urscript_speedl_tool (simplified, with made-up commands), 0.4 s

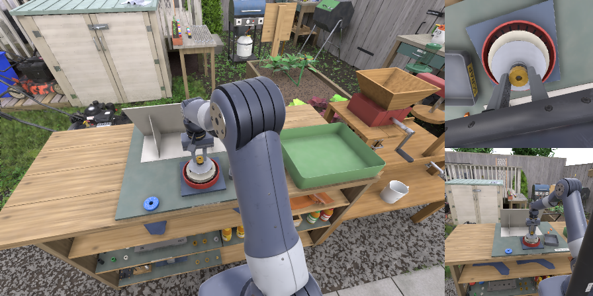R -88 563 520, 0 100 0, -98 0 -22, 29. Base. Camera 690, 0 70 72, 100 0 0

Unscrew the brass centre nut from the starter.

speedl(in_tool([0.000, 0.000, 0.000, 0.00, 0.00, 0.00]), a=5)
rq_move(153)
set_base([0.000, 0.000, 0.000])
